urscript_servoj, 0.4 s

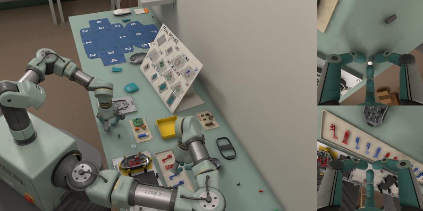R joints 99 75 -92 123 -123 114 -39, 374 -378 134, 1 0 -100, -65 -76 -1, 13, tips 0 -14 132, 12 7 132, -13 7 133. L joints 92 24 -110 104 -118 84 -91, 464 83 4, 0 0 -100, -84 -54 0, 21, tips 0 19 133, 16 -9 133, -16 -9 132. Torso joints 310. Base. Camera -284 -684 1175, 60 39 -70, 55 -83 1
servoj([1.7219, 1.3168, -1.6124, 2.1487, -2.1454, 1.9934, -0.6884]) # right
rq_move(232) # right
set_thumb([0.000, -0.014, 0.132]) # right
set_index([0.012, 0.007, 0.132]) # right
set_middle([-0.013, 0.007, 0.133]) # right
servoj([1.6001, 0.4141, -1.9195, 1.8105, -2.0521, 1.4653, -1.5910]) # left
rq_move(217) # left
set_thumb([0.000, 0.019, 0.133]) # left
set_index([0.016, -0.009, 0.133]) # left
set_middle([-0.016, -0.009, 0.132]) # left
set_torso([0.310])
set_base([0.000, 0.000, 0.0000])

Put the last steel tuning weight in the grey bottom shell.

set_index([0.012, 0.006, 0.132]) # right
set_middle([-0.012, 0.007, 0.133]) # right
servoj([1.5911, 0.4139, -1.9231, 1.8088, -2.0595, 1.4586, -1.5867]) # left
rq_move(216) # left
set_index([0.016, -0.009, 0.132]) # left
